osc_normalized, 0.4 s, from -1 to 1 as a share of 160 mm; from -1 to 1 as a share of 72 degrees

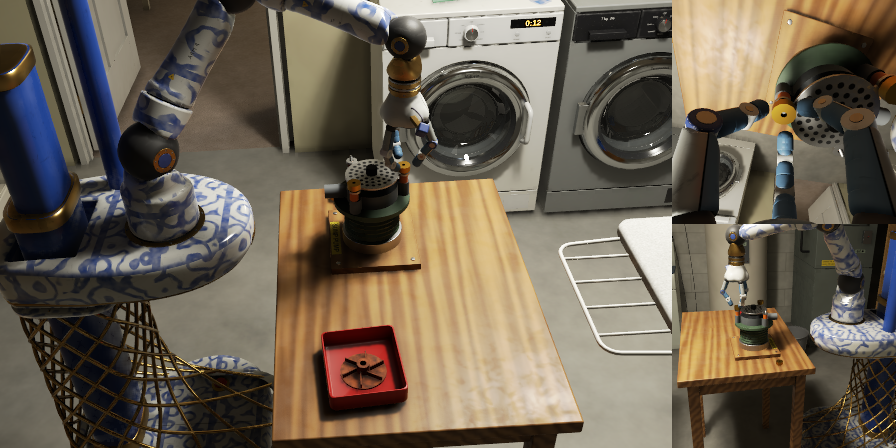R 541 29 1001, 0 1 -100, -97 25 0, 33, tips 0 -25 146, 22 10 146, -20 13 146. Base. Camera 410 -1197 1784, -1 80 -61, 100 -3 -4

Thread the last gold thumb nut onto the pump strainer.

[-0.248, 0.277, 0.076, 0.001, -0.002, 0.373, 0.39, 0.000, 0.000, 0.000, 0.000, 0.000, 0.000, -0.007, -0.004, 0.004, 0.000, 0.000, 0.000]
